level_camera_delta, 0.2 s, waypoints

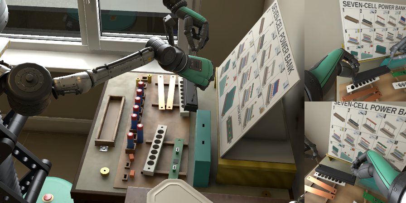R 134 730 1049, 3 86 52, 100 0 -5, 0, tips 16 42 123, 23 51 125, 6 54 125, -10 40 62, -21 39 56. L 142 734 1230, -3 77 -64, -100 0 5, 0, tips 15 -41 124, 23 -54 125, 6 -52 125, -9 -40 62, -21 -39 55. Base. Camera 1714, 0 61 79, 100 0 0

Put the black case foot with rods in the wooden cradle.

R461492490500501500500t501510496i499496498m499494497r500500497l501501498 L462491491500501500500t503487495i499507497m500506497r500500497l500500498 B500500500
